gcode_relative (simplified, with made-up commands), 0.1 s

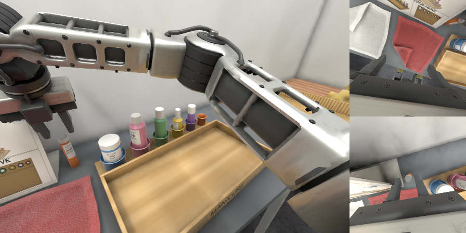R 498 36 119, 34 -1 -94, -2 -100 0, 35. L 327 164 200, 0 0 -100, 16 -99 0, 110. Base. Head -31 31. Camera 117 -46 325, 74 -44 -51, -51 -86 0

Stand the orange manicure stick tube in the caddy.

T1 G91 G1 X0.3 Y-0.5 Z-10.3
